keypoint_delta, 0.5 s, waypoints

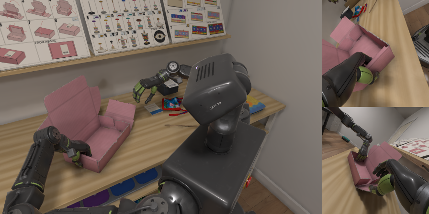R -78 541 834, -40 88 -25, -75 -47 -46, 36, tips 15 21 124, 21 72 126, 4 73 126, -12 73 122, -28 77 109. L -316 690 563, -7 99 -10, -56 -12 -82, 3, tips 17 -42 122, 20 -62 124, 5 -59 124, -12 -55 120, -28 -60 109. Base. Camera 1466, 1 57 82, 100 -2 0

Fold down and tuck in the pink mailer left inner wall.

R442491393509500521525527557t500507500i500487500m500488500r500490500l500491500 L495498490512503521510499512t503470484i499520491m499514493r500502500l500501500 B500500500
